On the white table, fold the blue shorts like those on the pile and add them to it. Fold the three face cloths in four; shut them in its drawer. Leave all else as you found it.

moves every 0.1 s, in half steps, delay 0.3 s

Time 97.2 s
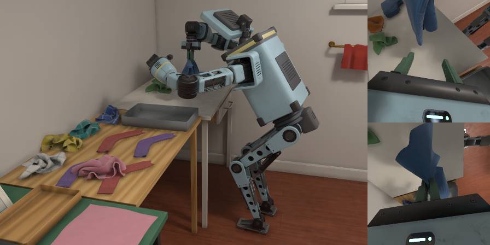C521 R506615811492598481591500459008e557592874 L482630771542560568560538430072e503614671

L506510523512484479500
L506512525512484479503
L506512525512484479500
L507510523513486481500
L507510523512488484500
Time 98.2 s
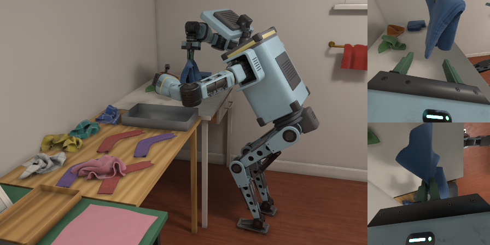C521 R506615810492598481591500459008e557592874 L486637784537528589586525456075e505623670

L523520551e483512533
L522520548
L517518541
L510510524
hold
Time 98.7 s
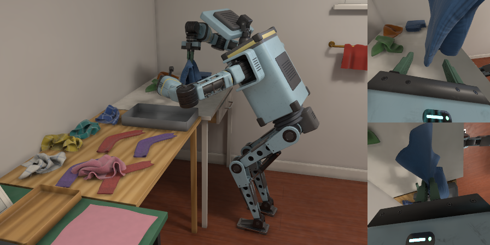C521 R506615811492598481591500459008e557592873 L491642798537528588586524456075e501627679

hold
hold
L500500500500500500467
hold
hold
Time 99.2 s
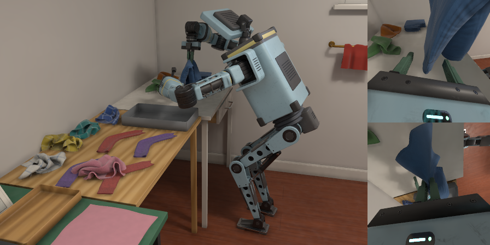C521 R506615810492598481591500459008e557592873 L493644802537528589586525456075e500628681

hold
hold
hold
L500500500500500500473
hold
hold
